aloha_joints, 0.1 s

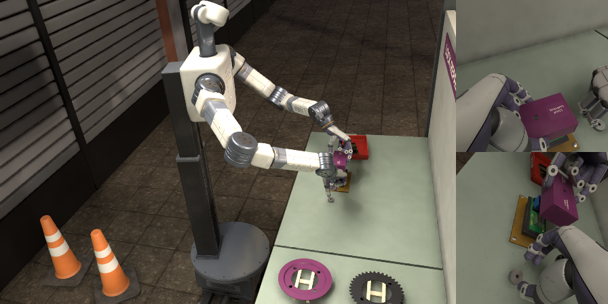R joints 64 61 -88 81 116 -44 -63, 543 -318 53, 0 0 -100, 43 90 0, 32, tips 15 23 124, 24 70 125, 6 71 125, -10 40 66, -21 39 59. L joints 46 -1 -58 75 28 -57 58, 586 -183 119, -10 -49 -87, -98 19 1, 34, tips 15 -13 124, 15 -80 126, 6 -45 63, -10 -42 56, -22 -42 51. Torso joints 806. Base. Camera 462 -1702 1101, -19 84 -51, 98 15 -13
[0.812, -0.012, -1.007, 1.314, 0.493, -0.995, 1.015, 0.36, 0.015, -0.013, 0.124, 0.015, -0.080, 0.126, 0.006, -0.045, 0.063, -0.010, -0.042, 0.056, -0.022, -0.042, 0.051, 1.113, 1.063, -1.543, 1.420, 2.022, -0.768, -1.103, 0.34, 0.015, 0.023, 0.124, 0.024, 0.070, 0.125, 0.006, 0.071, 0.125, -0.010, 0.040, 0.066, -0.021, 0.039, 0.059, 0.806, 0.000, 0.000, 0.000]

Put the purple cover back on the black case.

[0.807, -0.012, -1.007, 1.317, 0.480, -0.997, 1.027, 0.19, 0.016, -0.030, 0.122, 0.017, -0.062, 0.123, 0.006, -0.044, 0.063, -0.010, -0.042, 0.057, -0.021, -0.041, 0.051, 1.113, 1.064, -1.543, 1.422, 2.021, -0.768, -1.102, 0.34, 0.015, 0.023, 0.124, 0.024, 0.070, 0.125, 0.006, 0.071, 0.125, -0.010, 0.041, 0.066, -0.021, 0.039, 0.059, 0.806, 0.000, 0.000, 0.000]
